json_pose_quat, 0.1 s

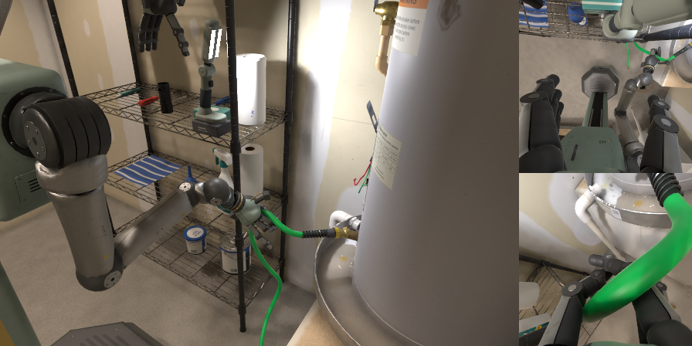R 543 -368 706, 62 -40 -67, -72 -62 -29, 0, tips 0 3 143, 23 -13 139, 0 12 149, -23 78 145. L 485 -47 1212, 0 0 -100, 0 -100 0, 126, tips 0 76 145, 23 -74 147, 0 -74 147, -23 -74 147. Camera -194 -815 1355, 73 49 -48, 55 -83 0
{"right": {"position": [0.543, -0.368, 0.706], "rotation": [0.033, 0.807, -0.432, 0.402], "gripper": 0.000, "thumb": [0.000, 0.003, 0.143], "index": [0.023, -0.013, 0.139], "middle": [0.000, 0.012, 0.149], "ring": [-0.023, 0.078, 0.145]}, "left": {"position": [0.485, -0.047, 1.212], "rotation": [0.002, -1.000, 0.000, 0.002], "gripper": 0.126, "thumb": [0.000, 0.076, 0.145], "index": [0.023, -0.074, 0.147], "middle": [0.000, -0.074, 0.147], "ring": [-0.023, -0.074, 0.147]}}

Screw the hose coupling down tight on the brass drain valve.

{"right": {"position": [0.531, -0.376, 0.744], "rotation": [0.053, 0.807, -0.426, 0.406], "thumb": [0.000, 0.026, 0.125], "index": [0.023, -0.021, 0.134], "middle": [0.000, -0.021, 0.132], "ring": [-0.023, 0.077, 0.145]}, "left": {"position": [0.484, -0.046, 1.213], "rotation": [0.001, -1.000, 0.000, 0.001]}}
